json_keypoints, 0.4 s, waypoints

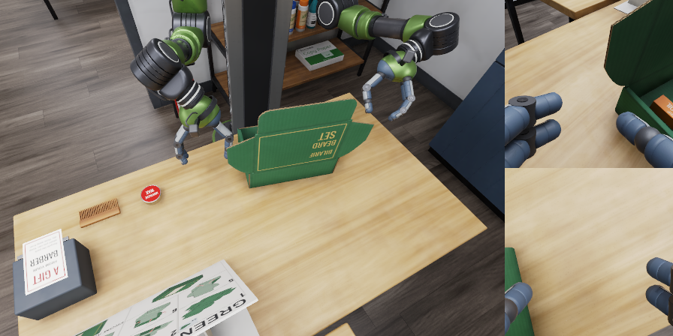R 544 -234 944, 29 -2 -96, -7 -100 0, 88, tips 0 -53 145, 12 52 147, -12 52 147. L 514 213 1001, 72 -45 -53, -53 -85 0, 42, tips 0 30 145, 12 -29 147, -12 -29 147. Base. Camera 991 -194 1517, -56 10 -82, 15 99 1
{"right": {"points": [509.8, -232.0, 1059.4, 548.0, -180.4, 944.6, 540.2, -287.8, 944.3], "thumb": [0.0, -52.9, 145.4], "index": [11.5, 51.9, 147.0], "middle": [-11.5, 51.8, 146.8]}, "left": {"points": [426.9, 267.4, 1064.2, 497.2, 187.2, 1001.1, 529.9, 239.5, 1001.1], "thumb": [0.0, 30.0, 145.3], "index": [11.5, -28.8, 146.7], "middle": [-11.5, -28.8, 146.6]}, "base": [0.0, 0.0, 0.000]}

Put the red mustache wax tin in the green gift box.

{"right": {"points": [547.7, -379.7, 1031.3, 590.9, -333.1, 916.1, 570.2, -439.2, 916.1], "thumb": [0.0, -53.2, 145.4], "index": [11.5, 52.3, 146.9], "middle": [-11.5, 52.1, 146.8]}, "left": {"points": [427.0, 266.7, 1064.4, 497.2, 186.5, 1001.1, 530.0, 239.1, 1001.2], "thumb": [0.0, 30.3, 145.3], "index": [11.5, -29.1, 146.8], "middle": [-11.5, -29.2, 146.7]}}
